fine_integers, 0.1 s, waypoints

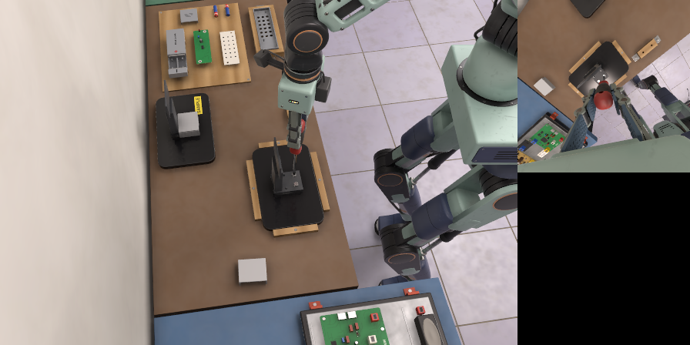R 445 125 997, 0 -1 -100, -30 -96 1, 31. Base. Camera 497 722 1809, 3 -52 -85, -100 -2 -2
44539,12498,99704,30972,-4697,43,3070,0,0,0

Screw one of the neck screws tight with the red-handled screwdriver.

44546,12575,99509,28826,-12316,-67,0,-66,13,0
